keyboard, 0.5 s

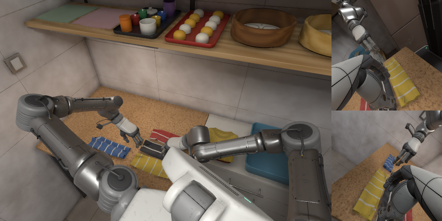R -10 855 555, -4 100 2, -91 -4 41, 49, tips 13 18 134, 25 84 135, 7 83 135, -11 43 72. L -223 858 653, 4 100 -2, -91 4 41, 50, tips 13 -18 134, 26 -84 135, 6 -84 135, -11 -44 71. Base. Camera 1806, -4 69 72, 100 5 0

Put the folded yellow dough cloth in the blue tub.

R> f37 s1 x1 L> f36
